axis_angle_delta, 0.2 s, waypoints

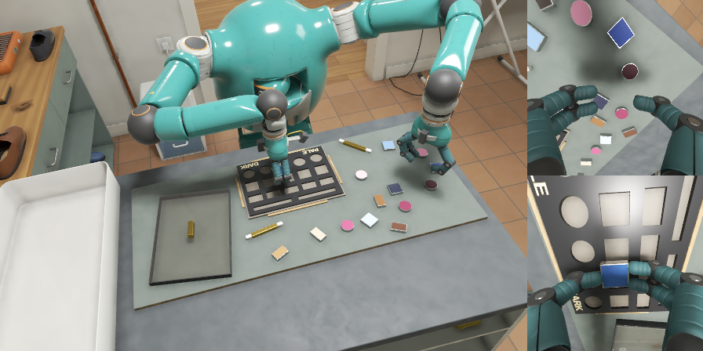R 433 -85 42, -1 -1 -100, 100 0 -1, 28, tips 0 -23 128, 12 22 130, -12 22 130. L 557 257 88, 0 0 -100, 87 50 0, 42, tips 0 30 130, 12 -28 130, -12 -28 130. Base. Camera 1187 -213 877, -67 8 -74, 22 97 -10

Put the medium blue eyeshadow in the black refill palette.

right position: 0.4 1.9 -1.1; rotation: 0.79 -0.41 0.46 0.8; gripper: 1.3; thumb: 0.0 0.3 -0.1; index: 0.0 -0.4 -0.1; middle: 0.0 -0.4 -0.1
left position: 0.0 0.0 0.0; gripper: 4.2; thumb: 0.0 0.0 0.0; index: 0.0 0.0 0.0; middle: 0.0 0.0 0.0
base: 0.0 0.0 0.0
